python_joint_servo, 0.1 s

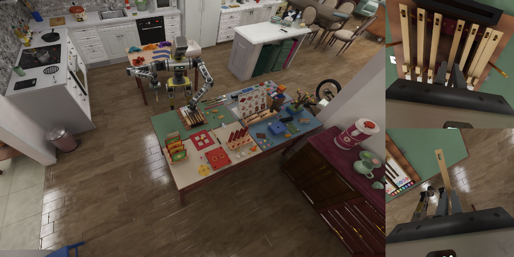R joints 106 69 -90 123 102 -99 55, 350 -270 282, 0 0 -100, 0 -100 0, 8. L joints 80 17 -104 68 87 -71 68, 516 82 51, 1 0 -100, 26 -97 0, 16. Torso joints 454. Base. Camera 1677 -149 1407, -59 12 -80, 17 99 3
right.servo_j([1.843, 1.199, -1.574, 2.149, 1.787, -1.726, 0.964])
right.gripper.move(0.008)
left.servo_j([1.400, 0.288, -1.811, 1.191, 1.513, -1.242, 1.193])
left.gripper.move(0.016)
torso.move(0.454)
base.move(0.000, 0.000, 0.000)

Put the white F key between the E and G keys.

right.gripper.move(0.000)
left.servo_j([1.455, 0.322, -1.781, 1.260, 1.531, -1.302, 1.208])
